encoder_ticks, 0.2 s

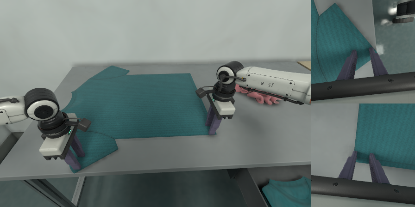R joints 87 32 -102 70 -87 77 -56, 566 -229 171, 0 0 -100, 100 5 0, 34. L joints 85 57 -99 110 82 -78 -33, 422 266 172, 0 0 -100, -100 -5 0, 35. Torso joints 336. Base. Head 0 41. Camera 154 0 667, 75 0 -66, 0 -100 0
3041,2415,889,2839,1055,2922,1414,34,3011,2699,920,3302,2986,1157,1672,35,336,0,0,2048,2047,2518

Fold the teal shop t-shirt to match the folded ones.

3037,2413,889,2836,1053,2919,1413,34,3006,2698,919,3300,2981,1161,1672,35,336,0,0,2048,2048,2518
